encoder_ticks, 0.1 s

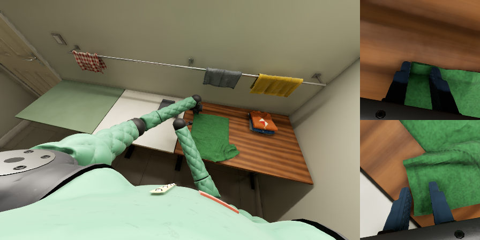R joints 5 -6 -36 96 -13 -102 61, 584 98 41, 13 -14 -98, -47 -88 6, 26. L joints 40 16 -57 69 36 -73 43, 869 46 22, 21 -7 -98, 1 -100 7, 28. Torso joints 927. Base. Camera 135 20 896, 57 14 -81, 24 -97 0
2110,1982,1637,3142,1898,889,2745,26,2507,2231,1404,2833,2455,1221,2532,28,927,0,0,2048

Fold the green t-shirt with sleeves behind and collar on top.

2120,1983,1612,3125,1912,882,2790,26,2507,2231,1404,2833,2455,1221,2532,28,927,0,0,2048
